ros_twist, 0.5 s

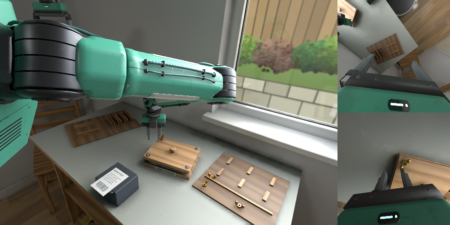R 537 -386 84, 0 0 -100, -1 -100 0, 39. L 606 19 541, 0 0 -100, 0 100 0, 110. Base. Camera -251 -444 614, 90 -1 -45, -1 -100 1

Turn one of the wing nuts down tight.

right_twist: {linear: {x: 0.085, y: -0.006, z: -0.001}, angular: {x: 0.00, y: 0.00, z: 0.00}}
right_gripper: {position: 0.039}
left_twist: {linear: {x: 0.000, y: 0.000, z: 0.000}, angular: {x: 0.00, y: 0.00, z: 0.00}}
left_gripper: {position: 0.110}
cmd_vel: {linear: {x: 0.000, y: 0.000}, angular: {z: 0.000}}
